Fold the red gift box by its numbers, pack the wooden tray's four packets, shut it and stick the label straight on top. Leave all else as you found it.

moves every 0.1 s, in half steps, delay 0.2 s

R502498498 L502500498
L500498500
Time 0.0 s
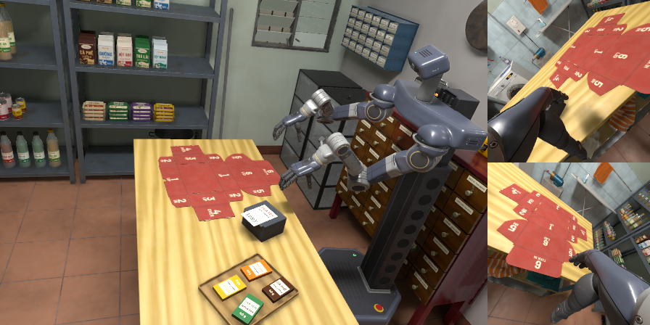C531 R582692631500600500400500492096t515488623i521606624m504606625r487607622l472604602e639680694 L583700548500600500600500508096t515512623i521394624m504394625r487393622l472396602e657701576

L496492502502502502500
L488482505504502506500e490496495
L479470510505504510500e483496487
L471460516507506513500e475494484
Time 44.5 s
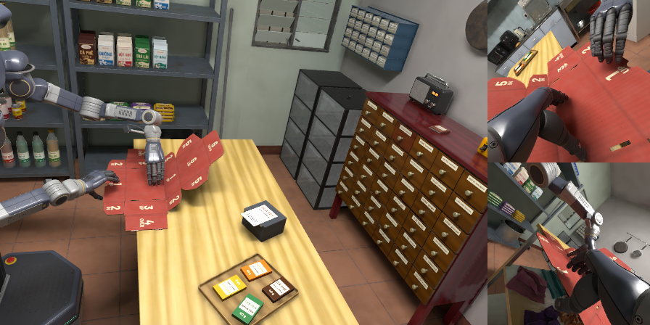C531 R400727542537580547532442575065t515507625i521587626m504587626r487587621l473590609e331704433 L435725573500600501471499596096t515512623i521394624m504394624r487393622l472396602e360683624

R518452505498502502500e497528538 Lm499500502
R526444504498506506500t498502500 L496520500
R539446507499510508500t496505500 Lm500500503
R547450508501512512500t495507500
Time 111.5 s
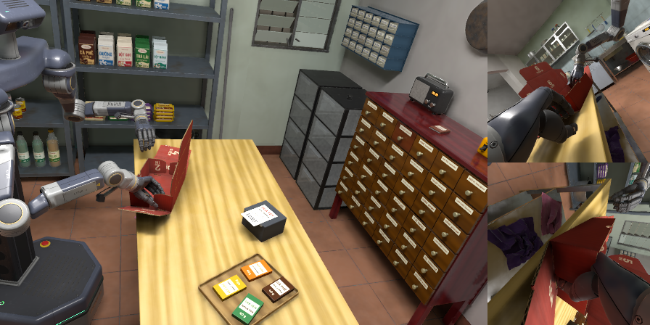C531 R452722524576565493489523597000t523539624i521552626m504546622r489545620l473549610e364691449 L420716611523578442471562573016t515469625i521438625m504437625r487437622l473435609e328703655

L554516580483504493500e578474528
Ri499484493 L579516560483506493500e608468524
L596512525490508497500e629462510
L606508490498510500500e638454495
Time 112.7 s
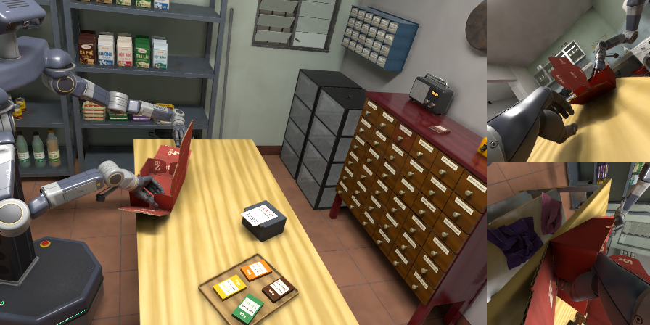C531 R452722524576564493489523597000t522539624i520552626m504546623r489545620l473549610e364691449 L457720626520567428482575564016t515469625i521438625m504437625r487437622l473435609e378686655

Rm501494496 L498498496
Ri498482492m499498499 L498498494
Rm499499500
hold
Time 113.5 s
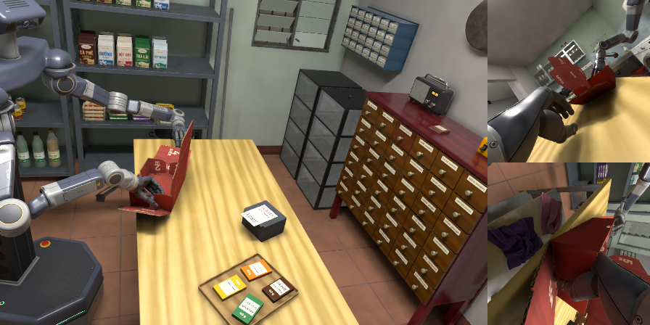C531 R452722524576565493489523597000t522540624i519552626m505547623r489545620l473549610e364691449 L457720625520567428482574564016t515469625i521438625m504437625r487437622l473435609e377686655

L474498470500496500500t500523499i500477500m500480500r500477500l498478500
L484480473t500518499m500484500l500483500e463514513
L492466477i500489500m500489500
L494460472i501494500
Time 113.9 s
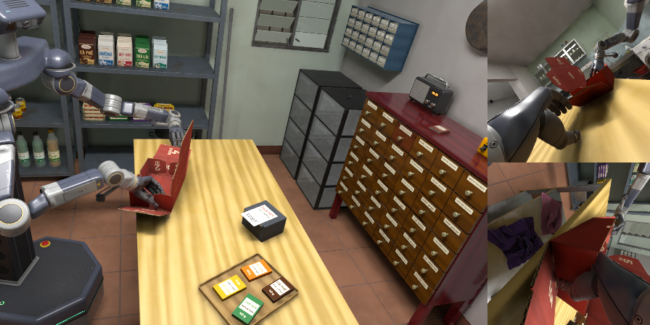C531 R452722524576564493489523597000t522540624i519552626m505547623r489545620l473549610e364691449 L454720621521567429481574564051t515486624i521419625m504421625r487418622l472416610e371691656

L493460466502500500500
L493460464506500502500t500500501
L495460464510504503500i500499500
L497462462512510503500i500501500e515474513
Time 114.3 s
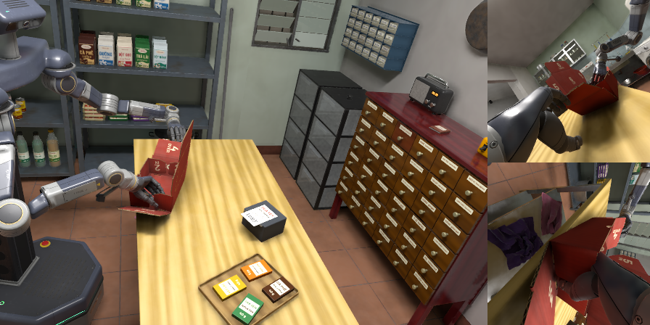C531 R452722524576564493489523597000t522540624i519552626m505547623r489545620l473549610e364691449 L453712615521568430480574565066t515493624i521411625m504413625r487413622l473411609e366692659

L499468458512516501500i500502500e529468508
L499472458510518501500
L499476460510516501500
L499482462510514501500
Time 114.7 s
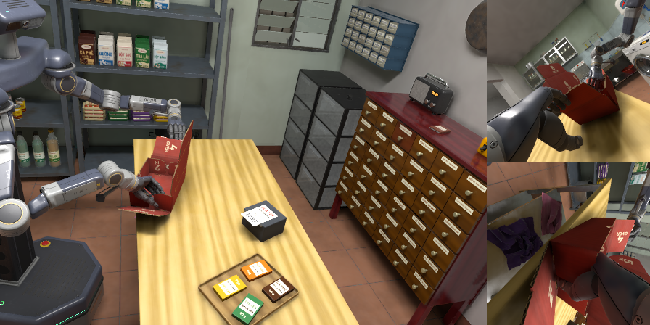C531 R452722524576564493489523597000t522540624i519552626m505547623r489545620l473549610e364691449 L452705607514574435485567573065t515493625i521412625m504413625r487413622l473411609e368687661

Rt499523489m500494496 L500488468508512501500
hold
L498496496500502500500
L498498500
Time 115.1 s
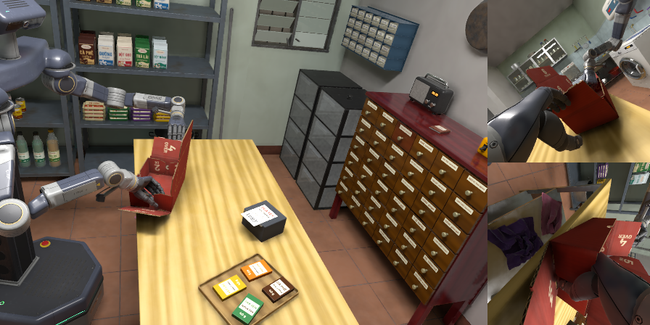C531 R452722524576564493489523597000t522540624i519552626m505547623r489545620l473549610e364691449 L452702600507578438491562578064t515493625i521413625m504413625r487413622l473411609e374683660

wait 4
L498498500m501499500
hold
hold
hold
L494494480498508500500
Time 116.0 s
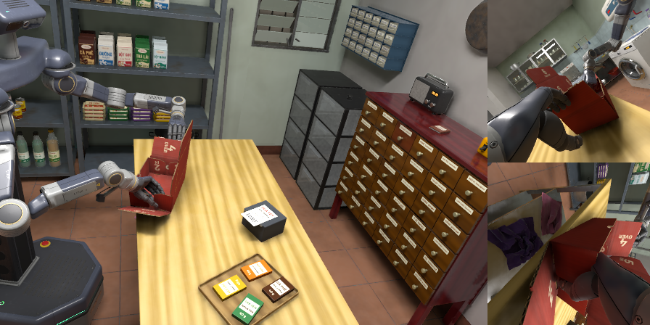C531 R452722524576564493489523597000t522540624i519552626m504547622r489545620l473549610e364691449 L452702600506578438492562578065t515493625i521413625m504413625r487413622l473411609e375682660

L491490463494514498500m499500500
L490490455492514499500e523498484
L490494453494512500500
L492498450
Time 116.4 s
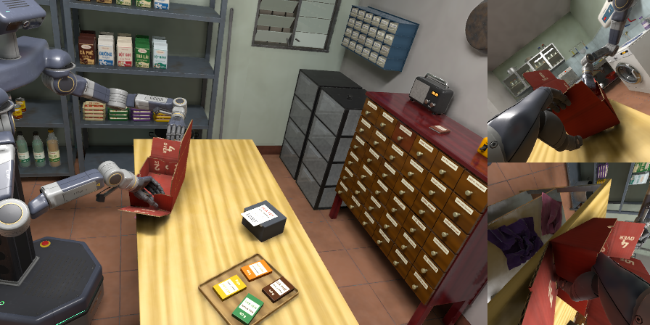C531 R452723524576564493489523597000t522540624i519552626m504547622r489545620l473549610e364691449 L451700595502576435497565576065t515493625i521413625m504413625r487413622l473411609e377683658

L492502452
L492508454508500499500
L493514456518500499500i500499500e510488499
L495518460524500498500
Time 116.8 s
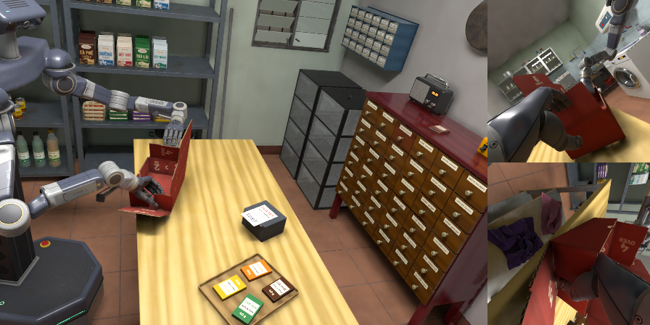C531 R452723524576564493489523597000t522540624i519552626m504547622r489545620l473549610e364691449 L450701585499576435500565576064t515493625i521414625m504413625r487413622l473411609e379684655

L495520466524500498500i500498500
L496514478514500499500
Li500497500
L498500498502500500500
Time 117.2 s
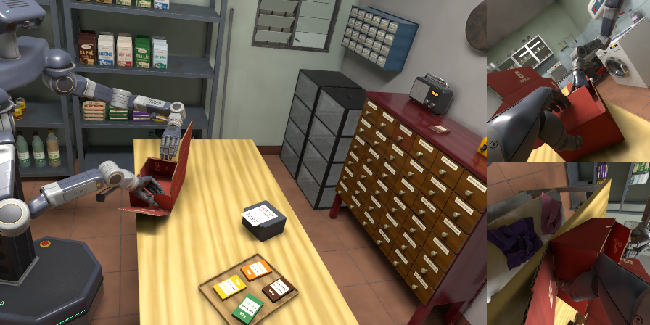C531 R452723524576565493489523597000t522540624i519552626m504547622r489545620l473549610e364691449 L449705578500585447501553585064t515493625i521414625m504413625r487413622l473411609e382681655

L498500500
Rt498522490m501493496 L498504498502500500500i500501500
L497520492512500501500
Rm500495497 L497538488522500500500m501500500
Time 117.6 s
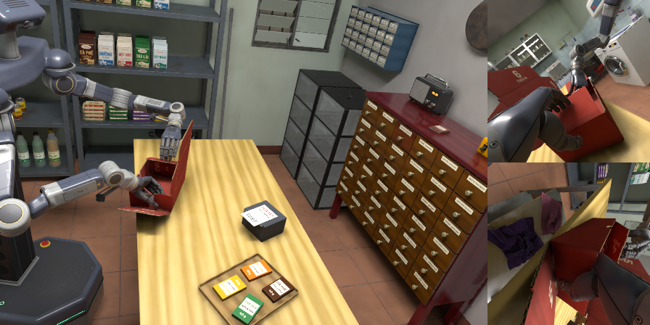C531 R452723524576565493489523597000t522540624i519552626m505547622r489545620l473549610e364691449 L449705578500586448501552586065t515493625i521412625m504413625r487413622l473411609e382680655

Rt498523490i500485493m497499500 L497542492528502500500m501502500e518478499
L496540498532504500500e522468498
Rm499496498 L496534502534506499500e526464494
Rm500492495 L496530504534506497500m500502500e527464492
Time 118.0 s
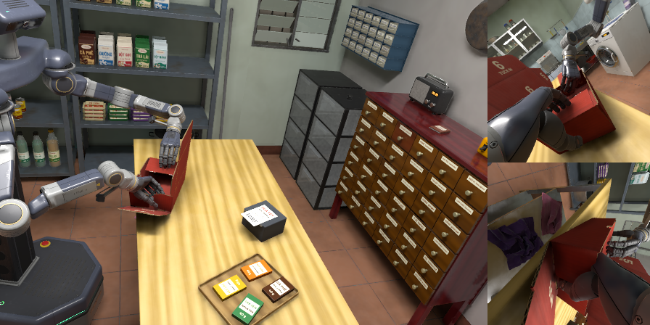C531 R452723524576565493489523597000t522540624i519552626m505547623r489545620l473549610e364691449 L449713577499593463501537593065t515493625i521413625m504412625r487413622l473411609e384678655

L496530502536506497500m500502501
Rm501491494 L498528502534502499500m500502501
Rm502490493 L500516500522500498500
Rm502491494
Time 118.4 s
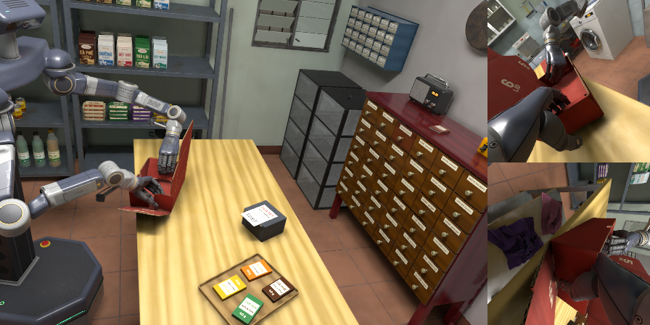C531 R452723524576565493489523597000t522540624i519552626m503546622r489545620l473549610e364691449 L448720578499599488506512599065t515493625i521413625m504413625r487413622l473411609e390670653

Rm499495497
L498500502
Rm501492495
hold
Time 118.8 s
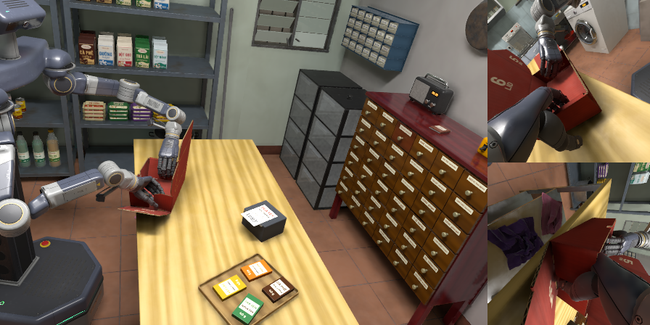C531 R452723524576565493489524597000t522540624i519552626m504546622r489545620l473549610e364691449 L449721579500600495506505600065t515493625i521413625m504413626r487413622l473411609e392668652

L498500496t500497499i500505500r500504500l500502500
Rm500494496 L496504476i500506500m500500499l500503500
L495506456t500496500i500501500r500505500l500503500
L496504470t500495500m500499500r500505500l500504500
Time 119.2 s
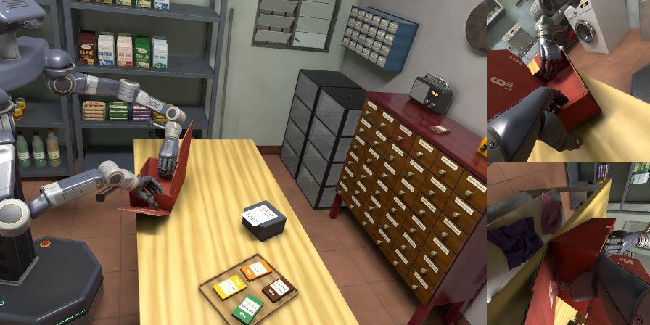C531 R452723524576565493489524597000t522540624i519552626m505547622r489545620l473549610e364691449 L449721578500600495506505600062t515491624i521415625m504414626r487415622l473413610e392668652

Rm501492495 L498502494t500495500r500505500l500504500
L498502506t500494500i500504500m500502500r500501500
L499502508502500500500t501482498i500511499m500506499r500503499
Rm499496498 L499502508t502471494i499517498m500509499r500504499
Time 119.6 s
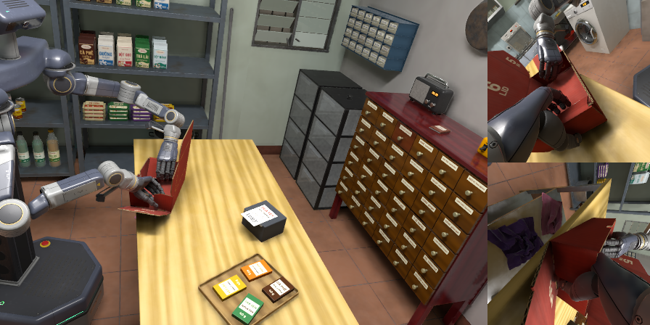C531 R452723524576565493489523597000t522540624i519552626m505547622r489545620l473549610e364691449 L448722573500600495506505600059t515488624i521415625m504413625r487419622l473418610e393669650

Rm498497499 L501502508t502469492i499517498m500508499r500505499
L498502504t503471491i500519497m500511499r500504500l500502500e502496500
Rm500494496 L498500502500500500500t502478492i500518496m500511498r500504500l500509500
Rm501493495 L498498502t501481494i500519496m500510499r500504500l500510500
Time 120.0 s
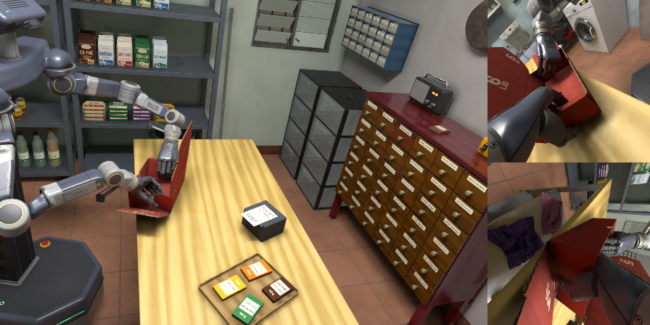C531 R452723524576564493489524597000t522540624i519552626m505547623r489545620l473549610e364691449 L448723576500600496506504600027t516468621i520428624m504422624r487423621l473418609e393669650

L498500504498500500500t501480493i499520495m500508499r500504500l500509500
Rm499496497 L499500508496500500500t501479493i499521495m500508499r500504500l500505500
Rm498498499 L501498510496500500500t501477492i499522494m500509498l500504500
L501498510t502477491i500522493r500504499l500503500
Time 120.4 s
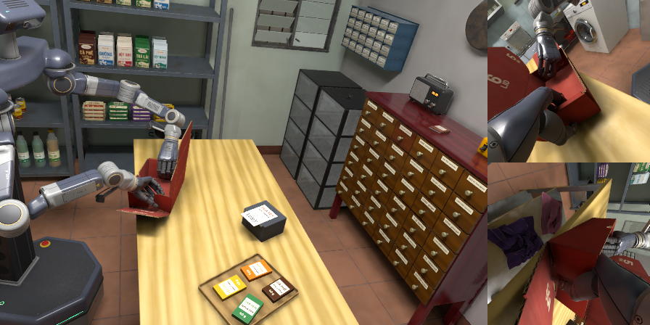C531 R452723524577564493489523597000t522540624i519552626m507547622r489545620l473549610e364691449 L448724576500600495506505600022t516466622i521430625m504428625r487427621l473429609e392668651

Rt498521491m500493496 L501498510496500500500t502476490i500523492m500510497l500504500
L501498510m500510497r501504499l500502499
L499498510496500500500t501479491i499521493l500503499
Rm502491495 L499498510
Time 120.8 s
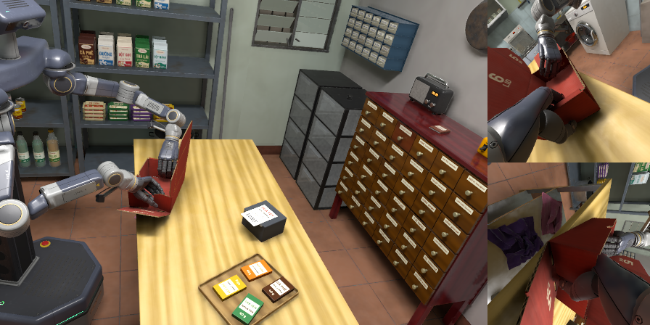C531 R452723524576564493489523597000t522540624i519552626m504546622r489545620l473549610e364691449 L448724578499600492506508599014t516462621i521434625m504432624r487431621l473432610e391670652

L499498508496498500500
Lt500485494i499517494m500506499r500501500l500502500
Rm501493495 L500498504i499517494l500503500
Lt500484494i499517494r500501500
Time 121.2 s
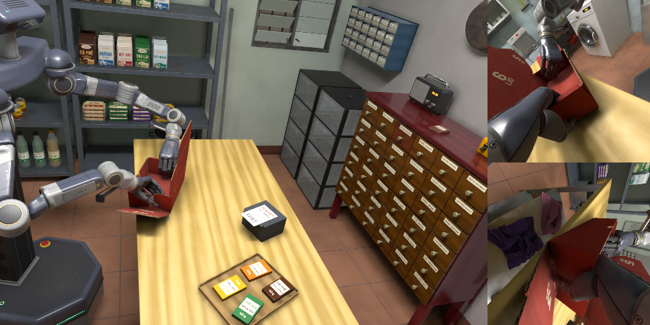C531 R451723524576564493489523597000t522540624i519552626m504546622r489545620l473549610e364691449 L448723579499599489505511599005t516458620i521438624m504436623r488433620l473434609e390671653

Rm500494496 Lt500483493i500517494m500506498r500501500
Rm500495497 Lt500487495i500513496m500504499
Rm501493496 L500498502500500500500t500496498i500504498m500501499l500501500
Rm502491494 L498496504t500501500i499499500m500499500r500499500l500499500
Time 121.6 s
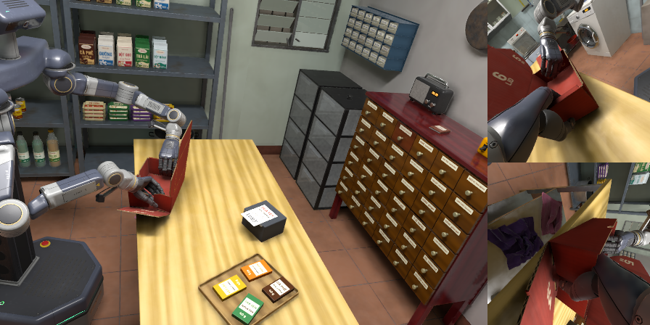C531 R451723524576564493489523597000t522540624i519552626m503546622r489545620l473549610e364691449 L448723579499599489505511599004t516458621i521439624m504438624r488434620l473435609e390671653

Rm500494497 Lr500501500
Rm498497498 L496496502500498504500r500503500
Rm499495497 L494496502501498516500r500504500
Rm500494496 L490494501500500528500t500499499i500502499
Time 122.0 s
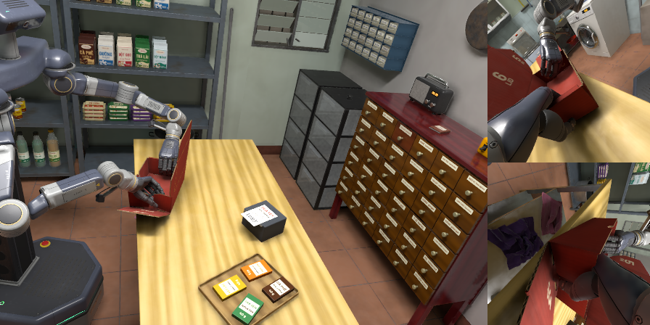C531 R451723524576564493489523597000t522540624i519552626m505546623r489545620l473549610e364691449 L448723580498599490506510599007t516459621i520437625m504436624r488434620l473434609e390671653

Rm501492495 L490492499501500534500e530488468
L488494497501500536500i500502499r500502499e531486465
L488494497503498536500i500502499m500502500r500502499
Rm500494497 L488494497503498534500i500502499
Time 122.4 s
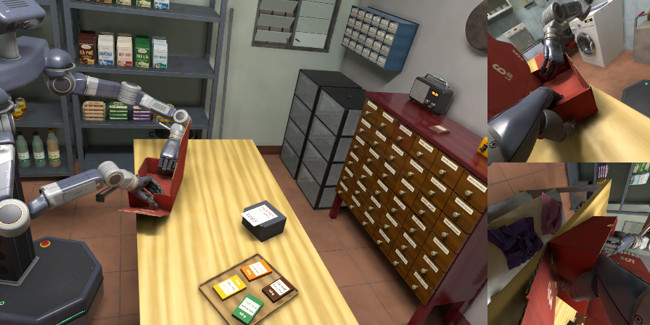C531 R451723524576564493489523597000t522540624i519552626m504547622r489545620l473549610e364691449 L446722580477597491503510599008t516460621i520438624m504437624r488437620l473434609e394669648

L492496499502500520500t501497499i500502499
Lt501496499r500501500
L496498500500500502500
Lt502495499l500501500
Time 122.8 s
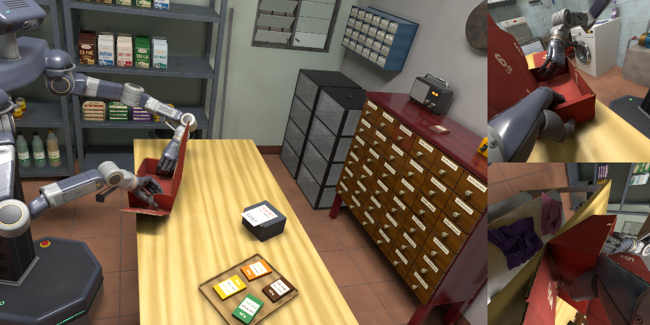C531 R451723524576564493489523597000t522540624i519552626m505547623r489545620l473549610e364691449 L443721579460591491501510600007t515461621i520439624m504438624r488438620l473434609e399668642

Lt502495498
Lt501507502i501496501m500502501r499497502l499500500
L494500498500498500500t501499500i500500501m501500500
L488500497500496500500t501489497i500505499m501502499r500500501
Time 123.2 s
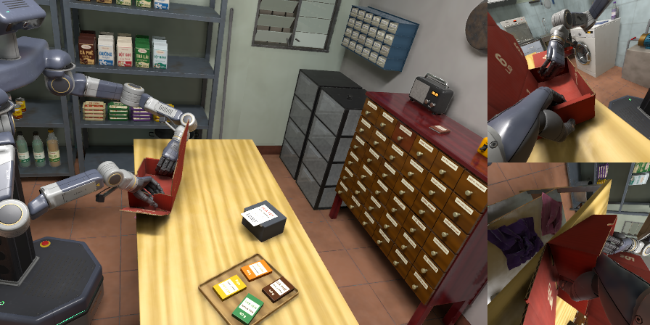C531 R451723524576564493489523597000t522540624i519552626m505547623r489545620l473549610e364691449 L443721579459591492501510600007t515460621i520438624m504438624r488438620l473435609e399668642

L486502497500494500500t502480492i500511497m500505498r500503499l500501500
L488502497t502483493i500508497
Rm500493495 L488502497500496502500t502486495r500502499l501502500
L486502497500494502500t501488496i499507498
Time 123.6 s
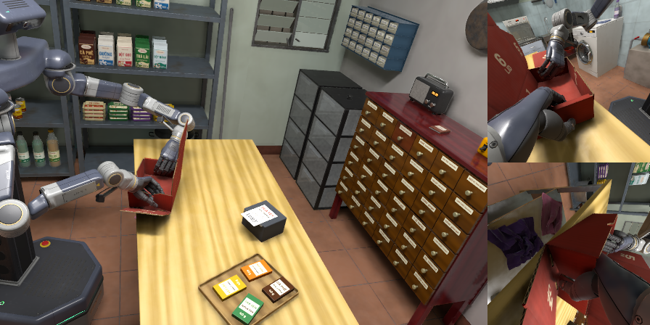C531 R451723524576564493489523597000t522540624i519552626m505547623r489545620l473549610e364691449 L442721579460591491498510600005t516459622i521439624m504439624r488437621l472434609e397669644

L490510499t501489496i499506498
Rm501491495 L494516500t501491497i500505499m501503499
L496524500t501493497i500504499r500500501
L496530500t501494498i500503499
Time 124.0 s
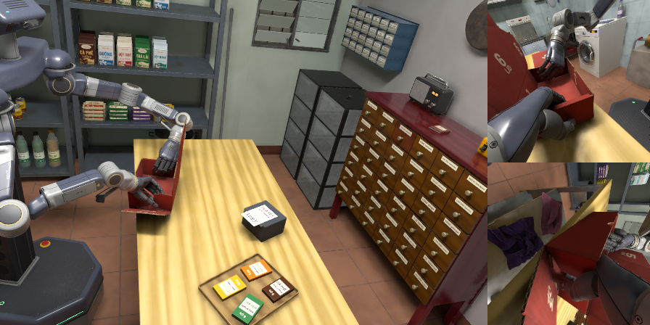C531 R451723524576564493489523597000t522540624i519552626m503547622r489545620l473549610e364691449 L440721579460591489496510599004t516459622i520439624m504439624r487439621l473436609e396670646

Rm498496498 L494536500t500494498m500502500
L494540500r500502500
L494544502t499492497
Ri501485494m500492495 L492548503
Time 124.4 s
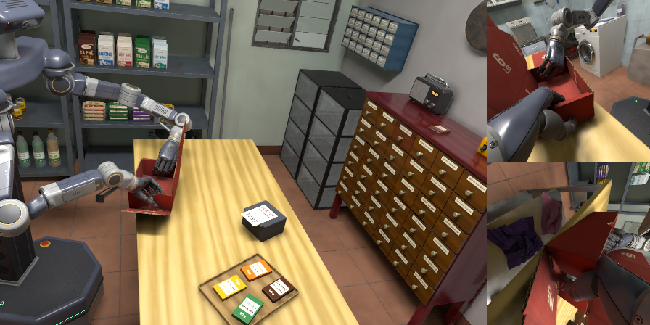C531 R451723524577564493489524597000t522540624i519551626m505547623r489545620l473549610e364691449 L440723578463592488496511599005t518460622i521440624m504440624r487438622l472436609e395671646

Rm501491494 L492548503r500502499
Ri499482492m502490494
Ri494479489m502492495 Li500503499
Rt496524489i495481490m500495497 Lt497491497
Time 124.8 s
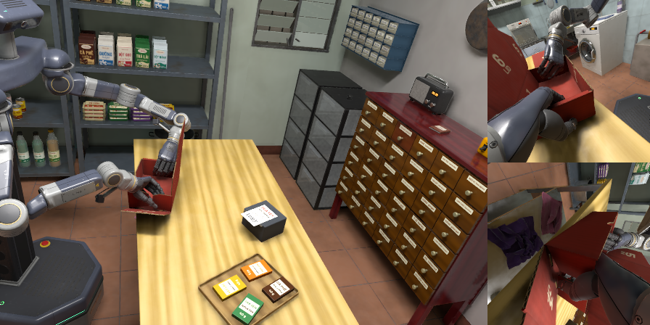C531 R451723524577563493489523597000t524538624i526550626m504545621r489545620l473549610e364691449 L441723578466593488497511599005t519460622i521440624m504440625r487440621l471437609e395672646

Ri500486493m501494496
Rm502493495 Lm500502499
L490542503t498493498m500501500r500501500l501500500
Rt497522490i499483492m502492494 L490534503t499498499i500501500r500501500e509506483
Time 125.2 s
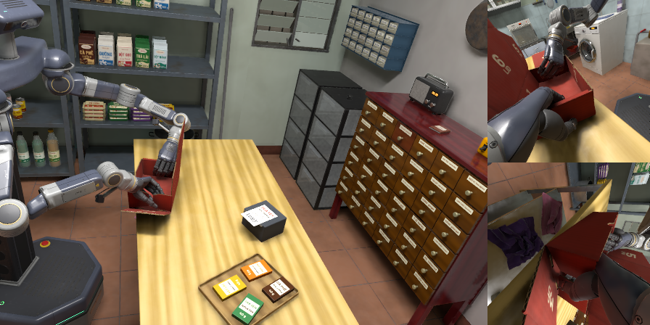C531 R451723524577564493489523597000t523539624i521551625m503545622r489545620l473549610e364691449 L441724578467594488497512599005t519460622i521440624m504440625r487440621l471437609e394672647

L490524503t500501500i500499500m500499500r500499500l500499500e509500485
Ri499484493m501493496r500501500 L490514503t500501500i500498500m500498500r500498500l500498500
Ri501487494m500494497 L490504503i500499500
Ri500485494m499497499 L492494503
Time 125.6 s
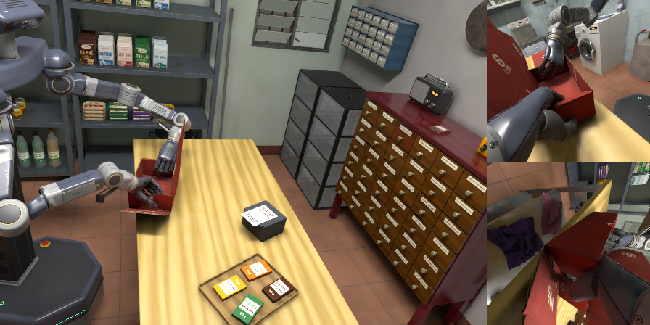C531 R451723524577564493489523597000t523539624i518551625m505546621r489545620l473549610e364691449 L441723578466593489496511599007t519462622i521439624m504439625r487440621l470436609e395671647

Ri497482491m499498499 L492488503
Rt497522491i501485494m502492495 L494490502
Ll501500500
Ri498483492m501493497r500501500
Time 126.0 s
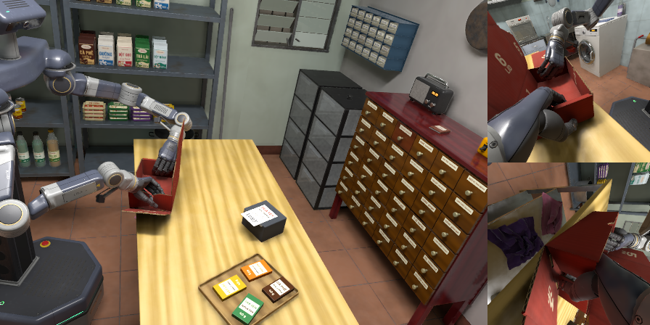C531 R452723524576564493489523597000t523540623i520551626m504547622r489546620l473549610e364691449 L440721579461591489496510599009t519462622i521438624m504438625r487438621l471435609e395670647

Rt495524490i496481490m502493496
L498500498t496506502i500500501l501501500
Ri498484492m500495497 L494500498500498500500t496504501i500498501
Ri499486493m501493496 L490500499500496500500t497498500i500501500m500502500r500499500
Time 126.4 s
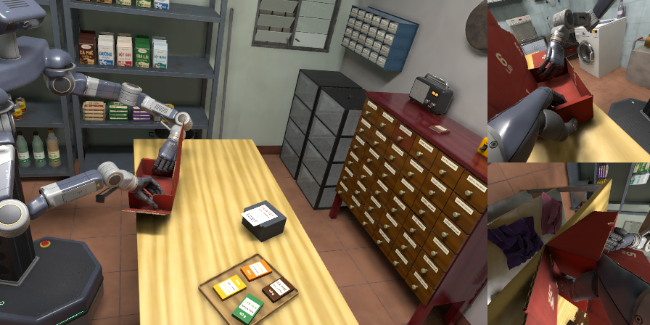C531 R452723524577564493489523597000t523538624i520550625m504545622r489547620l473549610e364691449 L440721579459591489495510599009t519462622i521438624m504438625r487438621l471435609e395670647

L490502499500496500500t500490497i500503499m500503499
Ri496481490m501495497 L490502499500496500500t500492498
Rt494526489i492480490m498502502 L490502497500494500500t500495499r500505500l500504500
Ri494482491m498503502 L490502497500494500500t500498500i500501500l501500500
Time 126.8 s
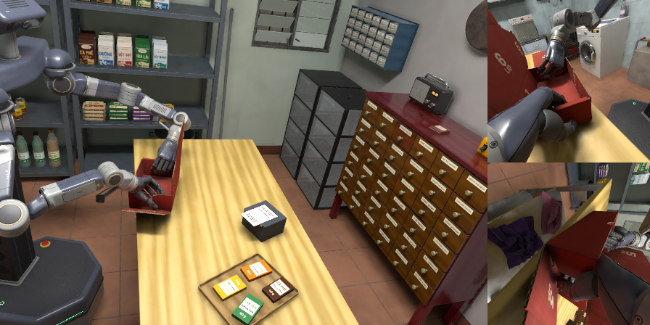C531 R452723524577564493489523597000t525536625i527549625m507545622r489547620l473549610e364691449 L438721578460591488493509599007t516462623i521439624m504439625r487437621l472436609e394670648

Rt496525489i498485493m498500500 L492508499t500499500i500499500m500501500l501500500
Rm500495497 L494516500t501500500r500501500l500499500
Rm500493496 L496522500t500501500i500498501m500499501r500501500
L496526500t500501500i500498501l500499500e502508494
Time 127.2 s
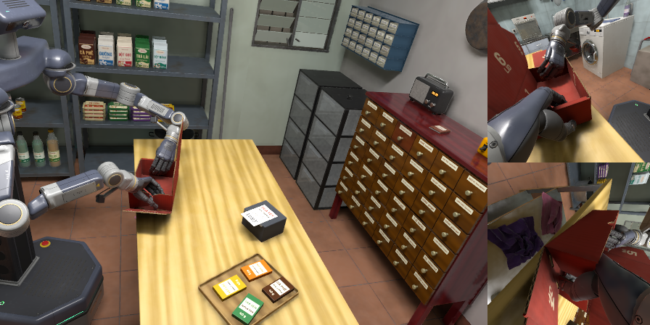C531 R452723524577564493489523597000t522539624i521551626m505548623r489547620l473549610e364691449 L437722578460591487490510599008t515463623i521439624m504440624r487441622l473437609e392671650

L496532502t499501500l501500500e503508492
Rt497523490m501492495 L494536502t499501500i500499500e503512490
L494542502i500499500l501499500
L492546505i500499500l501499500
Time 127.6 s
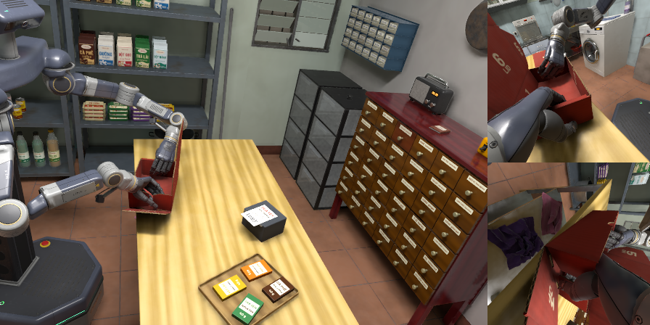C531 R451723524577564493489523597000t522539624i520551626m504547623r489547620l473549610e364691449 L438723577465593486491511599012t516465624i521437625m504439625r487442622l472437609e392672650

Ri499484493m500495497 Lr500501500
Rm499496498 Lt500497500i500501500
L490542505
hold
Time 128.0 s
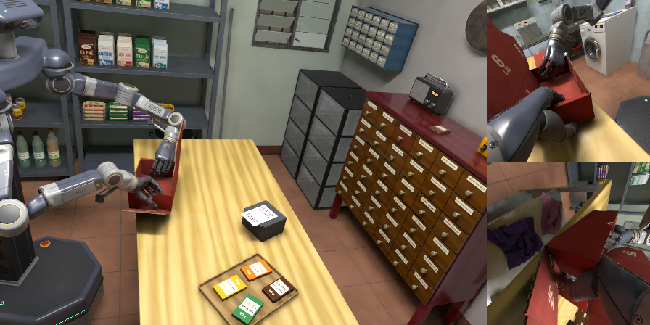C531 R451723524577564493489523597000t522539624i520551626m506547623r489547620l473549610e364691449 L438724577469594486491512599014t516467624i521436625m504439625r487442622l471436609e391672651

Rm500493496 L488538505l501499500
L488526505t499500499i500499500m500499500r500498500l501498500
Rm501492495 L488512505506502524500t499504500i500497500m500496500r500493500l501496500
L490498503508502521500t499507500i500496500m500494500r500491500l501495500
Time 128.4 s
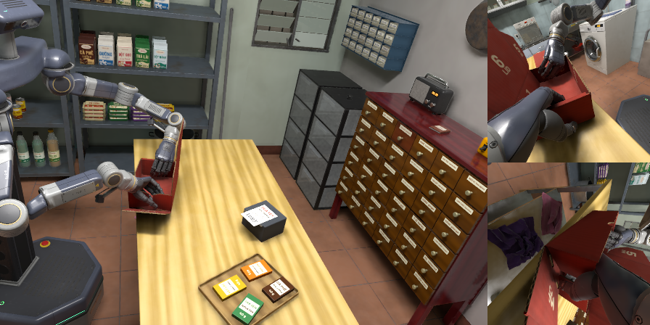C531 R451723524577564493489523597000t522539624i520551626m504547623r489547620l473549610e364691449 L438724577469594486491512599012t516466624i521437625m504439625r487443622l471436609e391672651

L492488501507502513500t500507500i500496500r500492500l501495500
L496488498506504498500t500505500m500497500l502496500e506484500
Ri499484493m500494496 L498492496504506480500l501499500e495484512
L500496498506506469500e486486521
